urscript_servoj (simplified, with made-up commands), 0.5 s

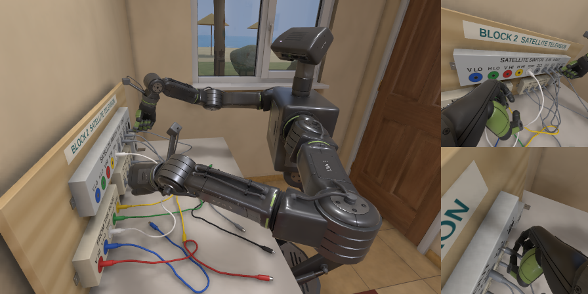R joints 85 4 -59 55 52 -97 126, 654 -3 200, 24 59 -77, 29 -80 -52, 1, tips 19 35 106, 19 57 108, 6 45 62, -10 44 56, -22 42 51. L joints 104 88 -102 110 117 -37 32, 469 298 211, 7 -77 -64, -100 -10 0, 10, tips 17 -29 107, 18 -65 108, 6 -44 74, -10 -40 66, -21 -39 60. Torso joints 376. Base. Camera 244 809 574, 6 -89 -45, -100 -8 3
right: servoj([1.4908, 0.0630, -1.0293, 0.9650, 0.8993, -1.6928, 2.2060])
right: rq_move(252)
right: set_thumb([0.019, 0.035, 0.106])
right: set_index([0.019, 0.057, 0.108])
right: set_middle([0.006, 0.045, 0.062])
right: set_ring([-0.010, 0.044, 0.056])
right: set_little([-0.022, 0.042, 0.051])
left: servoj([1.8085, 1.5410, -1.7751, 1.9261, 2.0489, -0.6379, 0.5648])
left: rq_move(229)
left: set_thumb([0.017, -0.029, 0.107])
left: set_index([0.018, -0.065, 0.108])
left: set_middle([0.006, -0.044, 0.074])
left: set_ring([-0.010, -0.040, 0.066])
left: set_little([-0.021, -0.039, 0.060])
set_torso([0.376])
set_base([0.000, 0.000, 0.0000])

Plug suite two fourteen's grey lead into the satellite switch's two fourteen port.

right: servoj([1.5062, 0.0428, -1.0288, 0.9175, 0.8959, -1.6791, 2.1872])
right: rq_move(255)
right: set_thumb([0.021, 0.049, 0.099])
right: set_index([0.021, 0.043, 0.099])
right: set_ring([-0.011, 0.043, 0.055])
left: servoj([1.8069, 1.5385, -1.7763, 1.9206, 2.0545, -0.6374, 0.5587])
left: set_thumb([0.017, -0.030, 0.107])
left: set_index([0.018, -0.064, 0.108])
left: set_ring([-0.010, -0.040, 0.065])
left: set_little([-0.021, -0.039, 0.059])
set_base([0.000, 0.000, 0.0002])
